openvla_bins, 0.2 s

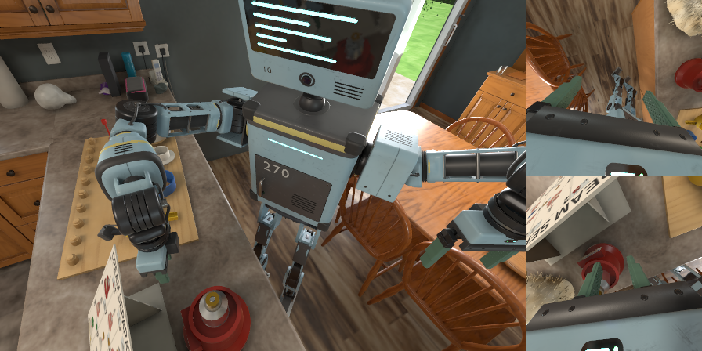R -228 213 571, -6 73 68, -20 -68 71, 44. L 365 159 460, -6 72 69, -100 -3 -5, 110. Base. Camera 797, 6 -72 -69

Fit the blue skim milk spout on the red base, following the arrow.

92 114 150 127 140 139 47 128 128 128 128 128 128 255 128 128 128
